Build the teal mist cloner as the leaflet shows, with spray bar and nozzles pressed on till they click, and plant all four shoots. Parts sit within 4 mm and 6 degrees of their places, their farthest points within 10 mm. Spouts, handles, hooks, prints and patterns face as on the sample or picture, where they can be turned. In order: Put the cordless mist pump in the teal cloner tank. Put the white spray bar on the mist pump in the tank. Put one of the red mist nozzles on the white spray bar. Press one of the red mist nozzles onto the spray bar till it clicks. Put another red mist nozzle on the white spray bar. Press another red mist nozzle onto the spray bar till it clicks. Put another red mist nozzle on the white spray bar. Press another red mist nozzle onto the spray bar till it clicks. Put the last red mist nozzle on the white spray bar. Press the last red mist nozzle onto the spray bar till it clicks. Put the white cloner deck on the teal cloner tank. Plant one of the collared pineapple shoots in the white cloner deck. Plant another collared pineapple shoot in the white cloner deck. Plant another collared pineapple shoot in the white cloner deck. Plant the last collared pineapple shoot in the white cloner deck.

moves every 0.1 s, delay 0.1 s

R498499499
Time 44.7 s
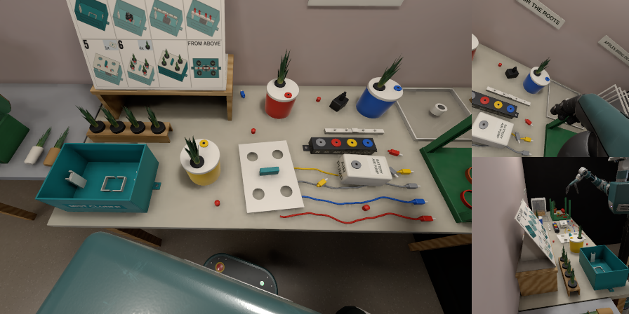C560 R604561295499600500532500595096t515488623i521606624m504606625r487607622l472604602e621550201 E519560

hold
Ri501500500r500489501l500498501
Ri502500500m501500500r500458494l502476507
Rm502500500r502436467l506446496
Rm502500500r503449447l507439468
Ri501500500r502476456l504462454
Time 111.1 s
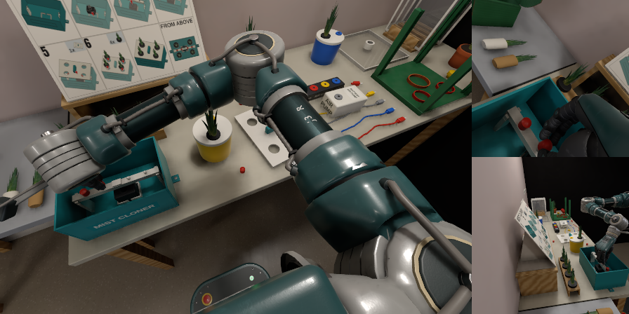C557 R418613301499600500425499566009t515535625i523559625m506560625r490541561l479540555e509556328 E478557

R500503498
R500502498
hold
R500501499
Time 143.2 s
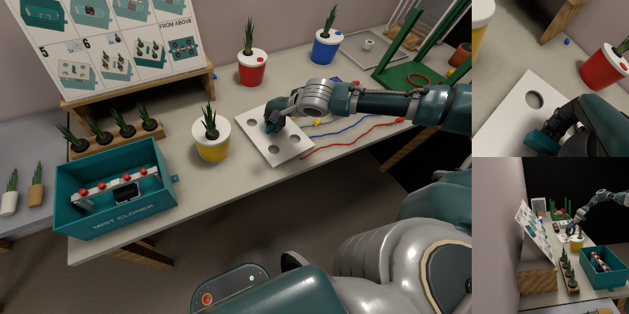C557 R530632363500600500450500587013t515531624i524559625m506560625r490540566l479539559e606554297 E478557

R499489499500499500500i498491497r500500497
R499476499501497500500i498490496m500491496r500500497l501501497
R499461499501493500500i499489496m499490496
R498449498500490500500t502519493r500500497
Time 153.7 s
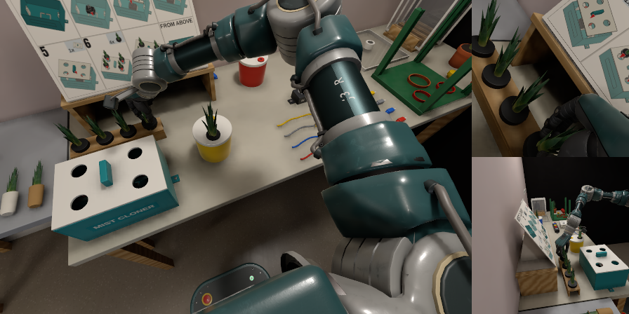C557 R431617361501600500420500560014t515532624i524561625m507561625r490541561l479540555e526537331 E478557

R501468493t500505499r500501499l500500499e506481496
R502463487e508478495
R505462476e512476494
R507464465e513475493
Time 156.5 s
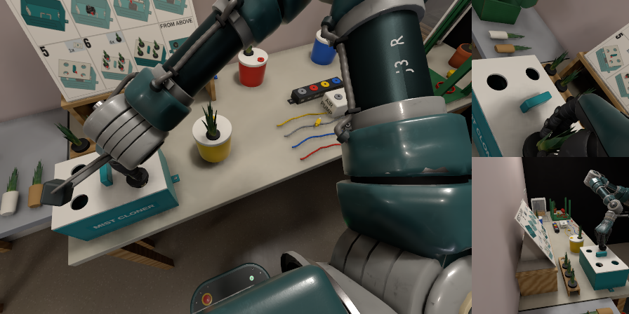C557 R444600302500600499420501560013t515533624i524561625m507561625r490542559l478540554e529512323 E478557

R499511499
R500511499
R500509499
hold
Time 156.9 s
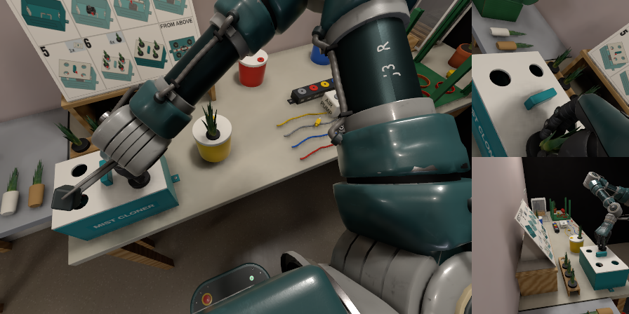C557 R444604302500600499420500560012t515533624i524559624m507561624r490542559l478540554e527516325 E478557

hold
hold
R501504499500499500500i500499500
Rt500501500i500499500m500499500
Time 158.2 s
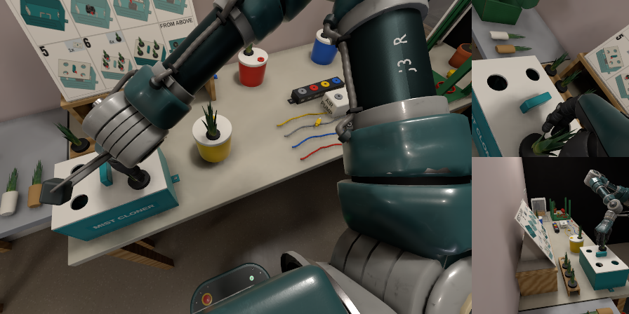C557 R444596302500600499420501560036t515521624i524572625m507573625r490540562l478540556e531510322 E478557

R497448500r500500502e519477485
R489456505500499500500r500500502l500500501e510486490
R479467511500498500500e497494496
R467481519500496500500r500500502e483503502
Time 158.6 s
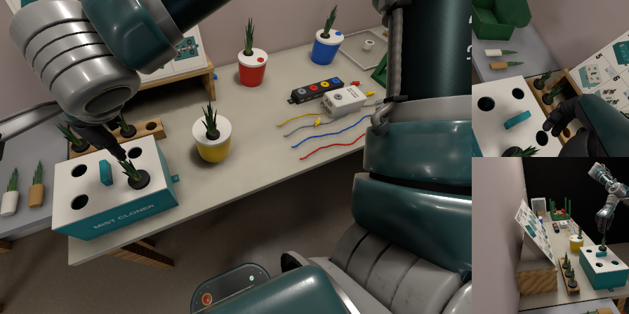C557 R442575303500600499419500559038t515520624i524573626m507574625r491540564l479539559e537500316 E478557

R458492525500495500500
R454502528500495500500
R453509528501495500500
R454513527501495500500e463523507
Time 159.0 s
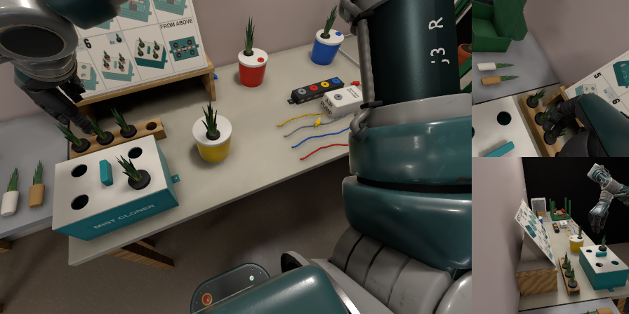C557 R426570313501600499415501553038t515520624i524573626m507574625r491540566l479539559e527504318 E478557

R455516527501495501500e463526505
R455517527501495501500e462530504
R455519528501495500500e461535502
R455520527500495501500e459540500
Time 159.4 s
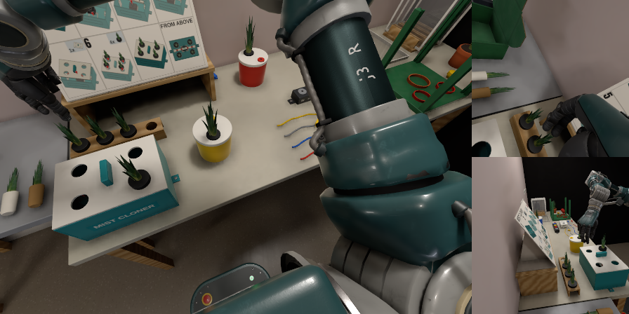C557 R407576326501600500411501547038t515520624i524573626m507574625r491540566l479539559e511515320 E478557

R457523526501495501500e460552499
R463528523501495501500e462559497
R470533519e466551491
R482530512501498500500e477533490
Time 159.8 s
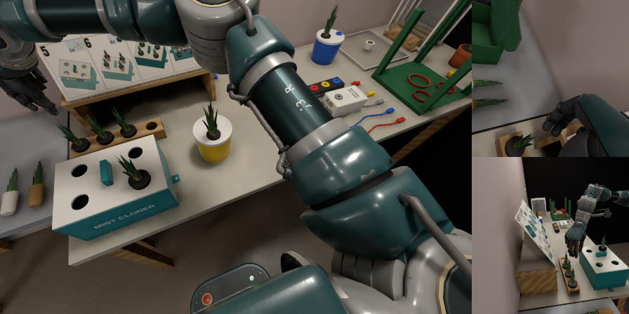C557 R389586337501600499408501539038t515520624i524573626m507574625r491540566l479539559e494536319 E478557

R492522505e488519494
R498511501e495512498
Re498505499
hold
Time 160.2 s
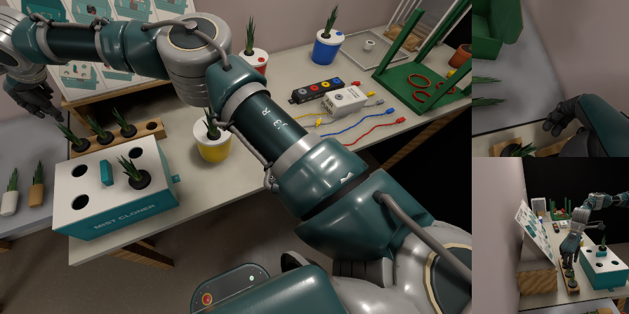C557 R383595340501600500407501537038t515520624i524573626m507574625r491540566l479539559e488545317 E478557

hold
hold
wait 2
R502499499
hold
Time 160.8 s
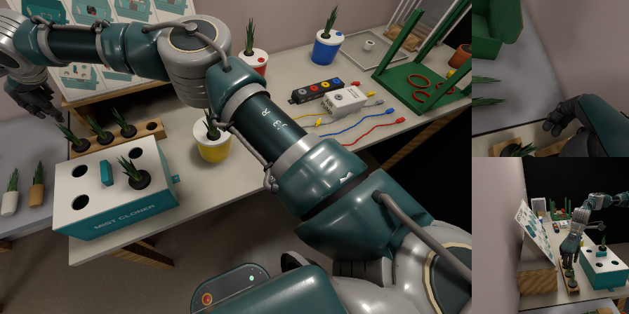C557 R383596340501600500407500538038t515520624i524573626m507574625r491540566l479539559e488545317 E478557

hold
R500500498
hold
R500504497t500505500i500494500m500495500
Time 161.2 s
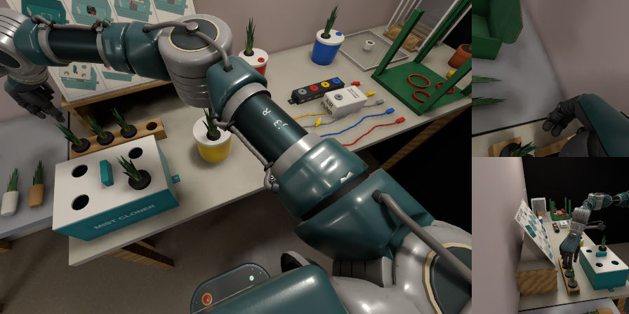C557 R383596340501600500407500538038t515520624i524573626m507574625r491540566l479539559e488545317 E478557

R499512497e498514499
R498524497t500505500i500494500m500495500e497523499
R499534498t500501500i500498500m500499500e497523499
R500539498t500505499i500497499m500497499r500501498l500500499
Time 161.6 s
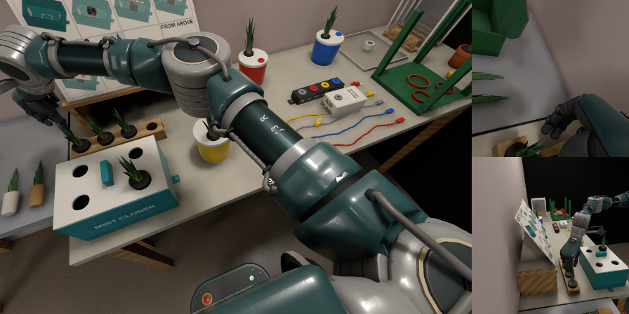C557 R382604340500600500407500537027t515525624i524567626m507569625r491540566l479539559e487551317 E478557

R501539499t500501500i500499500m500499500r499500500l500500501e498529497
R501532499t500505499i500497499m500498499r500500499l500500499e499528496
R502525499t500503500i500499500m500499500r500500497l500500498e499519497
R501514499i500498500r500500497l501500497
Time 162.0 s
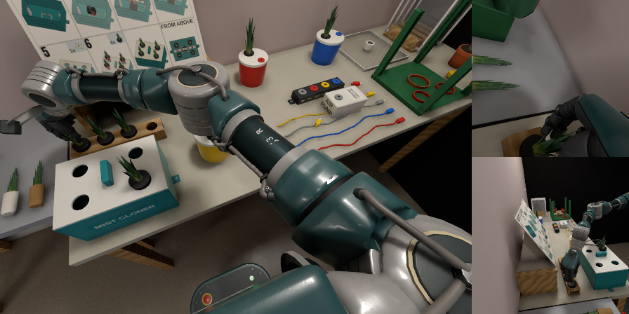C557 R383618339500600500407500537022t515529624i524565625m507567624r490540565l478539559e487561316 E478557

R500505499t500501500i500498500m500499500r500500497
R500501499t500502501i500497501m500497501r500500503l500500503
R501501499t500503500i500496500m500496500l500500503
Rt500504500i500496500m500496500
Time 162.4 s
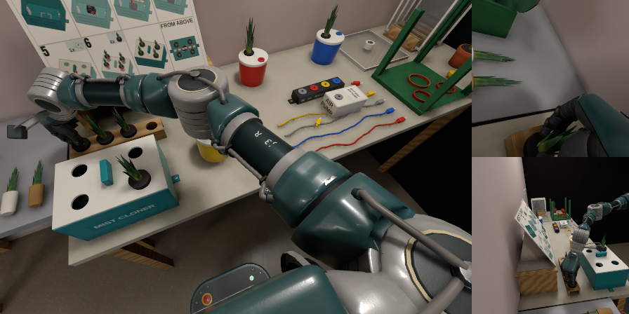C557 R383620340500600500407500537018t515530624i524562626m506565625r490540564l479539558e486563315 E478557

Rt499500500m500495500
Ri500499500
Rt500504499i499498499m500500499r500500499
Rt501508498i499497499m500500499r500500497l500500498
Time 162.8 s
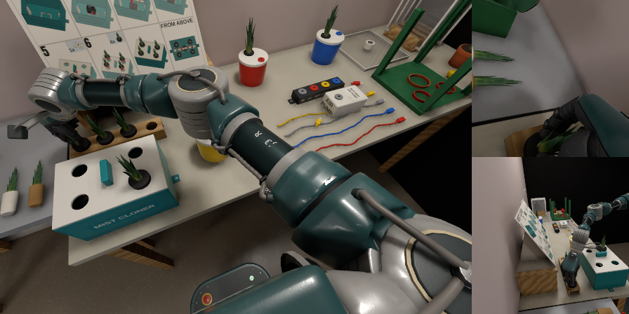C557 R383621340500600500407500537015t515530625i524560626m507561626r490540566l479539559e487563315 E478557

R501495499t501507498i499498499
R501487499t501505499i500497500m500499500r500500497l501500497
R500479499r500501498
R500475498m500498499r500501498l500501498
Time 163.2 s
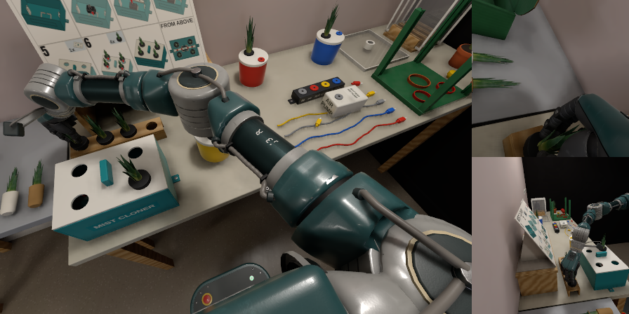C557 R383617340500600500407500537014t515533624i524560626m507562625r490540563l479539557e487562316 E478557

R502470496
R505465493
R510462485e513477510
R516462474e518473512
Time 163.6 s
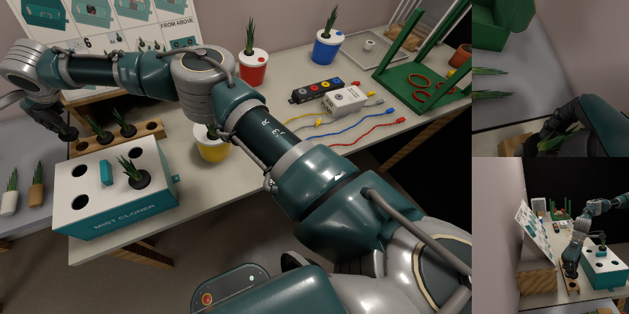C557 R384604338500600500407500538013t515532624i524559626m507562625r490541561l478540555e489556318 E478557

R521466466t501505499i499497499r499500499l500500499
R524473462t501506499m499497500
R525477460i499496498r500501498
R525482457l501500499
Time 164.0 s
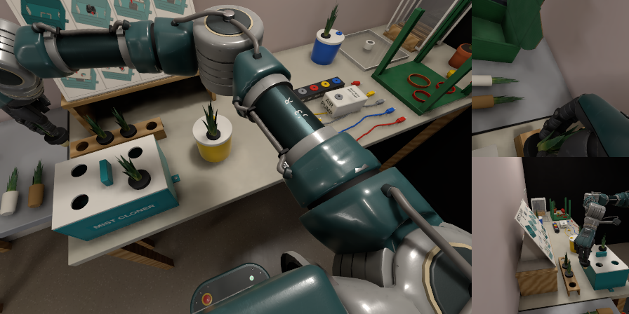C557 R393591324500600501407500538013t515533625i524559626m506561625r490541560l478540555e498545323 E478557

R526485456t501506498m500498499e516483505
R526487455
R526491455
R526496455
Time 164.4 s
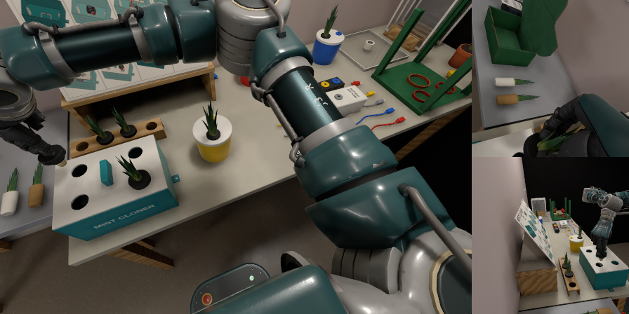C557 R404585305500600500407500538012t515533624i524559625m506561625r490542559l479540554e505538326 E478557

R524502461
R519511468500500500500e501499500
R511517479e500503501
R505519489
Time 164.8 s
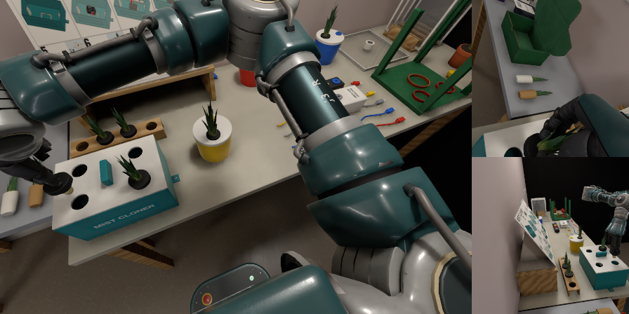C557 R413588290500600501407500538012t515533624i524559625m506561625r490542559l479540554e507536326 E478557

R501515496
hold
hold
hold
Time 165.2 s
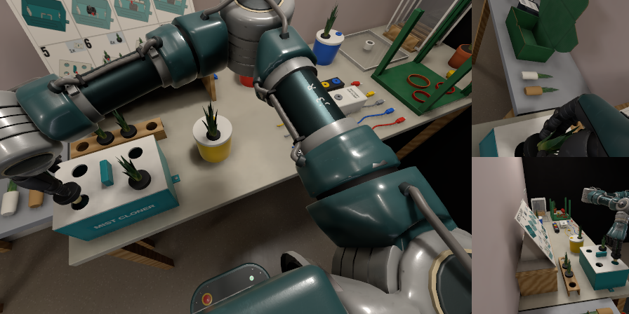C557 R414593289500600500407500538012t515533624i524559625m506561625r490542559l479540554e507539326 E478557

hold
hold
hold
R499500499
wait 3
R500506497
R500512497
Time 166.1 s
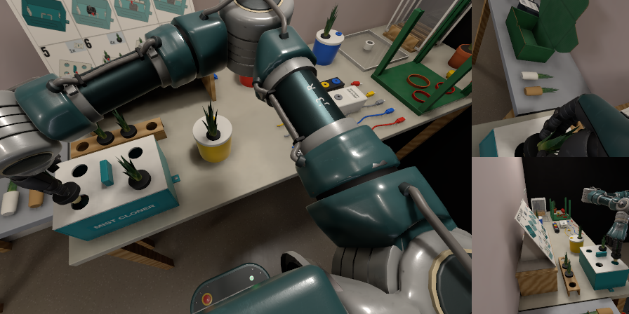C557 R414593289500600500407500538012t515533624i524559625m506561625r490542559l479540554e507539326 E478557

R500516497
R500516499
R500514499
R501511499
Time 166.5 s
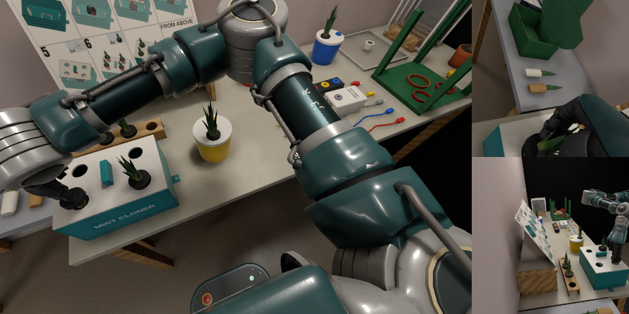C557 R414599288500600500407500537012t515533624i524559625m506561625r490542559l479540554e506542327 E478557

R501509499
R500509499
R500509499t500505499i500497500m500498499
R500510499
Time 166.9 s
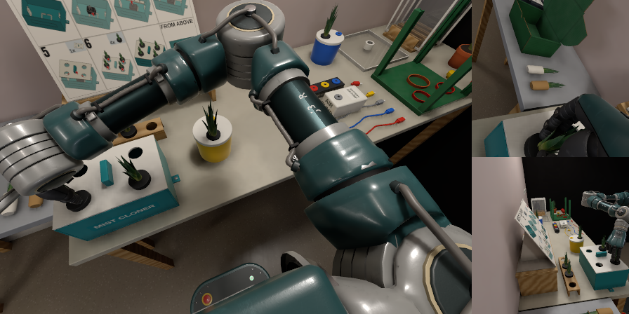C557 R414603288500600500407500537011t515533624i524559625m506561625r490542559l479540554e506545327 E478557

hold
hold
R500505500
hold
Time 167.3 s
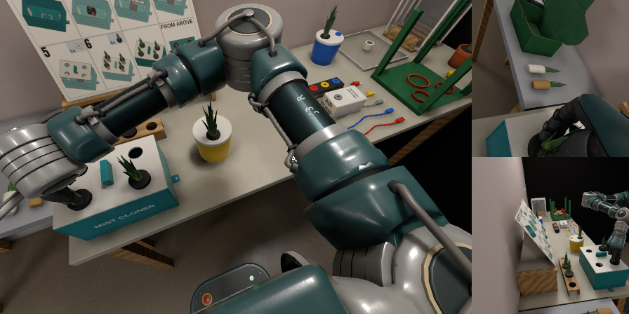C557 R414604288500600500407500537010t515534624i524557625m506561625r490542559l479540554e505546327 E478557

Rt499503499i500500499
R500504500500499500500t500501500i500500499m500499500e501498500
Rt500499500i500501500m500501500e502500501
Rt500498500
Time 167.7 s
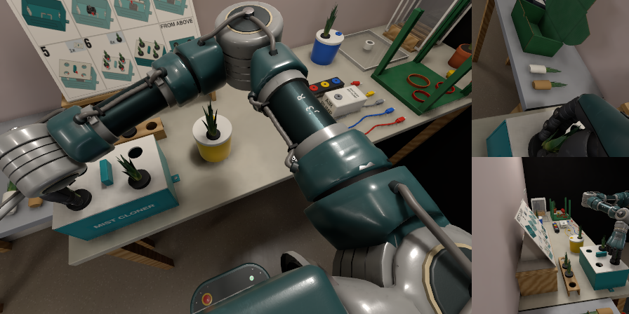C557 R414604288500600500407500536010t516534624i524558625m506561625r490542559l479540554e505545327 E478557

Rt499497500i500502500m500503500
R501503500t499496500i500503500m500503500
R501501500t499493500i500509500m500507500r500500501l500500501
R501492500t499485501i501518501m500514501r500498503l500500502
R501481500t499483501i500519501m500516501l500500503
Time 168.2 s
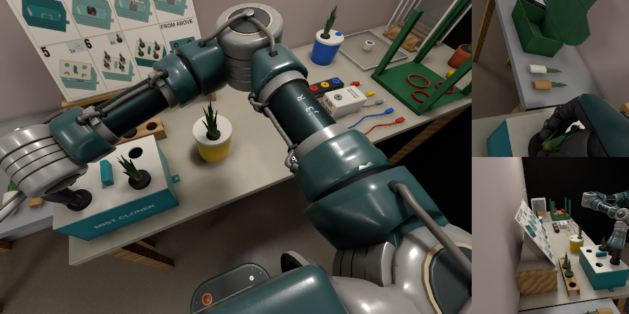C557 R414605288500600500407500536015t516532623i524560625m506564624r490542559l479540554e505546327 E478557

R500465499t500491500i499510500m500507500r500498503l500500503e503478498
R500453498t500499500i499500500m500499500r500500502e504472497
R500447498r500500502l500500502e504471496
R499449500i500497500r500500502e505474496
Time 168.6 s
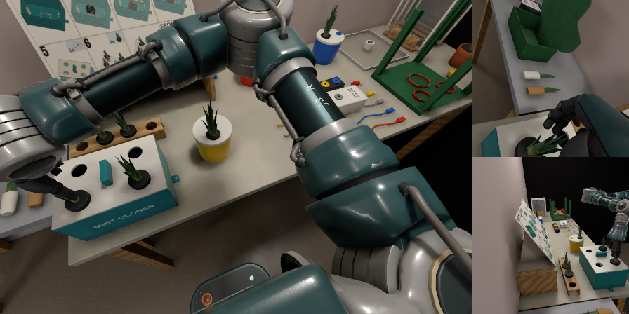C557 R414591288500600500407500537043t515518624i523576625m506576625r490540563l478540557e507537326 E478557

R498459508m500499500
R495470518r500500502l500499501
R492486531
R489500542
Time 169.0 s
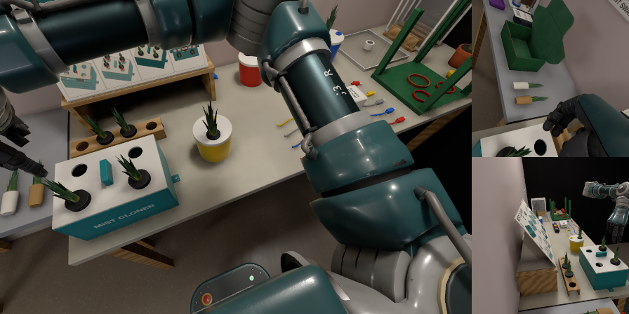C557 R413573293500600500407500537039t515520624i523573625m506574625r491540565l478540559e509529325 E478557

R488511547
R488518548e503516505
R488522547
R488524546500501500500
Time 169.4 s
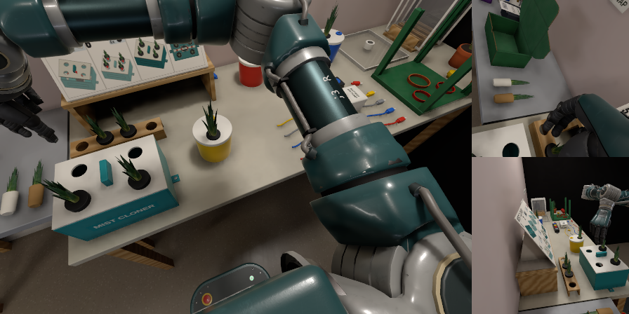C557 R408576312500600500407500537039t515520624i523573625m506574625r491540566l478539559e511535327 E478557

R488526545
R488527545
R489525542e491519499
R490523538e489515497
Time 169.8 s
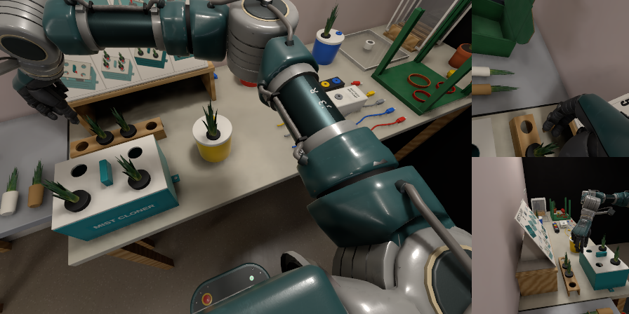C557 R403587332501600499407501537039t515520624i523573625m506574625r491540566l478539559e509544328 E478557

R492517529
R495512519
R497504509
hold
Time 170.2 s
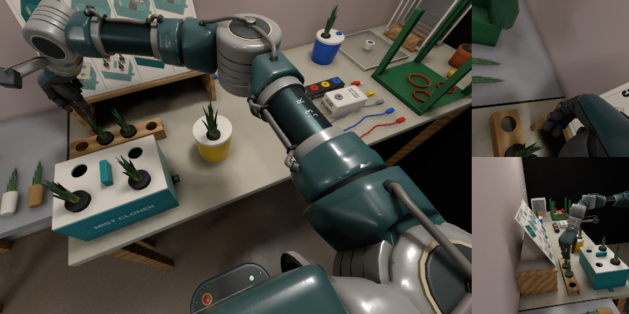C557 R399595346500600499407501537039t515520624i523573625m506574625r491540566l478539559e505549326 E478557

hold
hold
R500508498t500502500i500497500m500498500
R499519498t500505500i500495500m500495500
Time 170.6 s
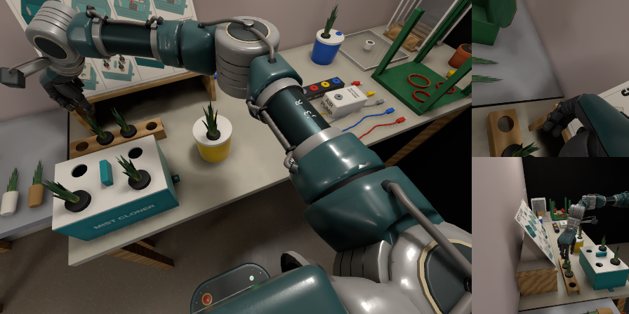C557 R399595347500600500407500537039t515520624i523573625m506574625r491540566l478539559e504550326 E478557

R499532498
R499539498t500504500i500495500m500495500
R500540498t500499500i501500500m501500500e498521498
R500535499t500504499i500498499m500498499r500501499l501500499e496516498
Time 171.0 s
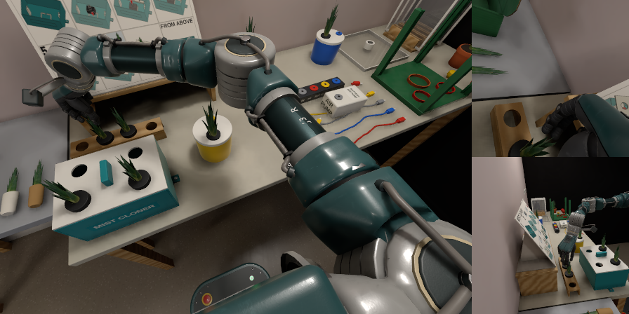C557 R399608346500600500407500537029t515524624i523568625m506569625r491540566l478539559e504556326 E478557

R500526499t500501500i500499500m500498500r500501500l501500500
R500518499t500502500m500499500
R500509499t500503500i500498500m500498500r499500498l500500498
Ri500497500m500497500r499500500l500500501
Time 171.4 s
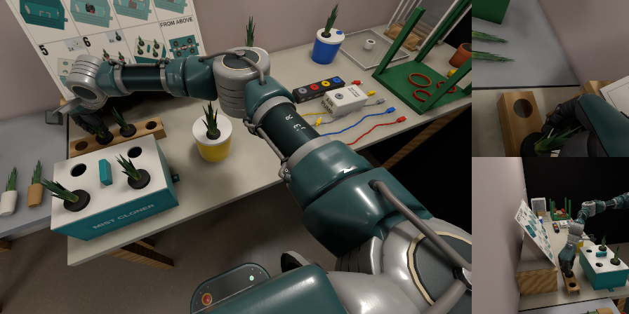C557 R399619346500600500407500537026t515526624i524567625m506567625r491540566l479539559e503561326 E478557

Rt500504500i500496500m500496500l500500501
Rt500503500i500496500m500496500
R500501499t500503500i500496500m500496500
Rt500503500i500496500m500496500
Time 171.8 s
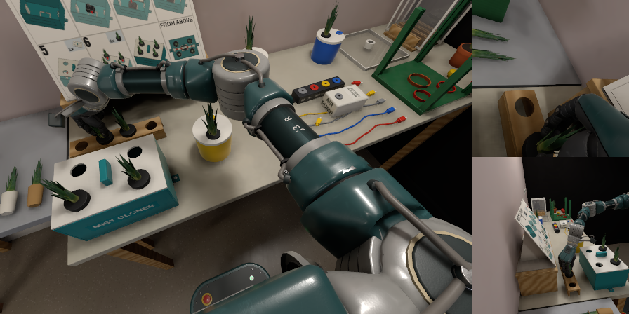C557 R399620346500600500407500537018t515530624i524563625m506563625r490540566l479539560e503562326 E478557

Rt500501500i500499500m500501500
Rt500504499i499499499m500500499r500500498l500500498
R500499499r500500497
R500491499t501506498i500497499m500497499l501500497
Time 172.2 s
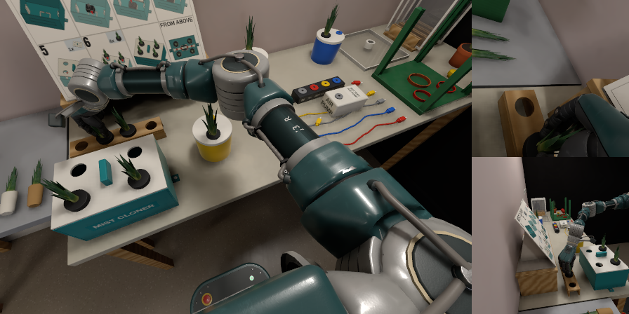C557 R399620346500600500407500537016t515531624i524561625m506562625r490540566l479539559e503562326 E478557

R500482499t501505499m500497500r500500497
R500475498r500500497l501500498
R501473497l500500498
R501467491r500501498l500501498
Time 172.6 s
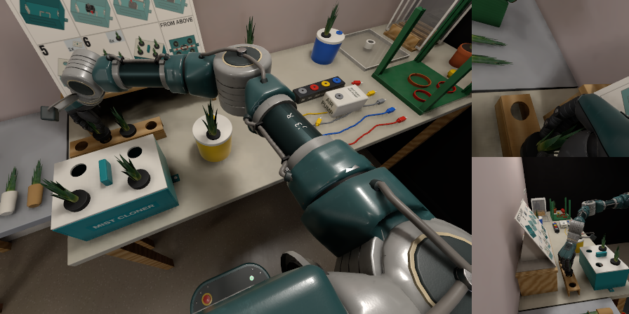C557 R399614346500600500407500537014t515531624i524561625m506561625r490540562l479539556e504559326 E478557

R503463482r500501498e504478503
R504462471e508476503
R506465462e506476502
R507470456
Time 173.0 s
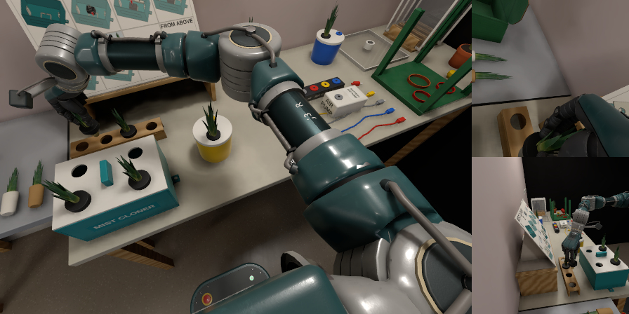C558 R400601340500600500407500537014t515532624i524561625m506561625r490541560l479540554e506552327 E478557

R508474454
R508476453
R508484454
R506495461e498491498
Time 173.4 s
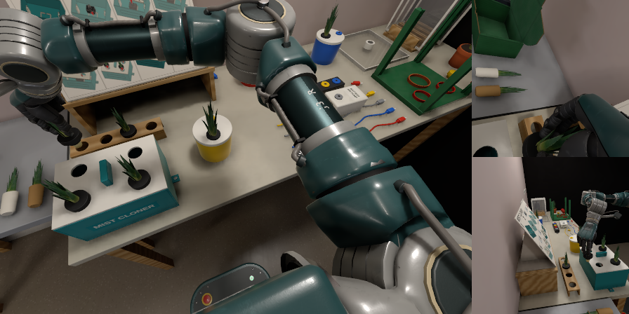C557 R403588321500600500407500537014t515532624i524561625m506560625r490541560l479540554e509542328 E478557

R504507472
R503514484
R501516493
R500510498
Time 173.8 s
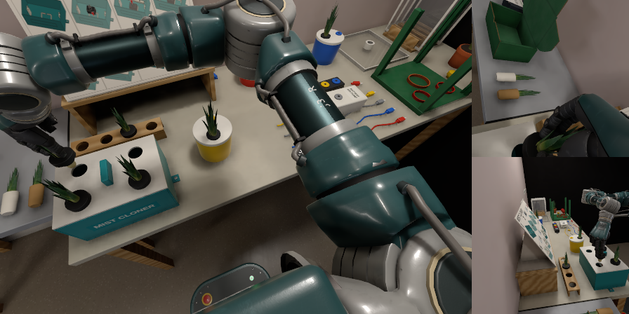C557 R406590309500600500407500537014t515532624i524561625m506560625r490541560l479540554e508541327 E478557

R500504499
hold
hold
R499508499
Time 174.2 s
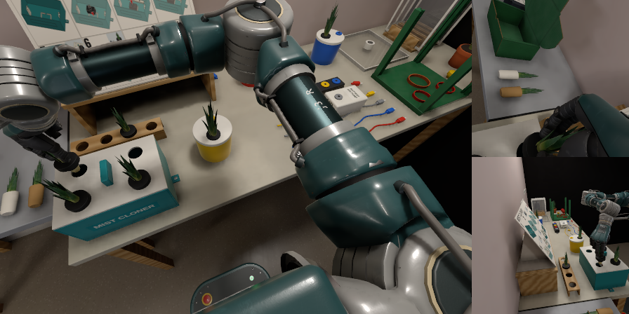C557 R406593308500600500407500537013t515532624i524560625m506560625r490541560l479540554e508543327 E478557

R499516500
R499518500
R500516499
R500515498
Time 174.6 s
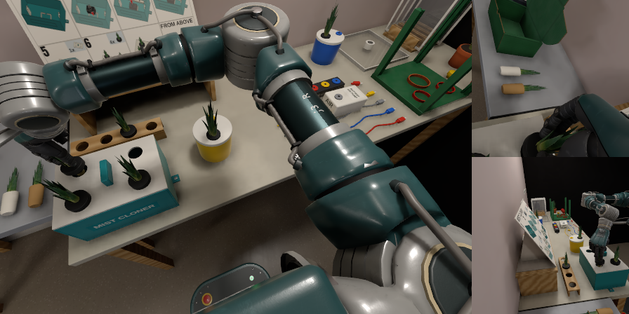C557 R405599309500600500407500537013t515532624i524560625m506560625r490541560l479540554e507546328 E478557

R500513498t501505499m500497499r500501499l500500499
R500511499e499505500
R500511499e500502500
R500509500e500502500
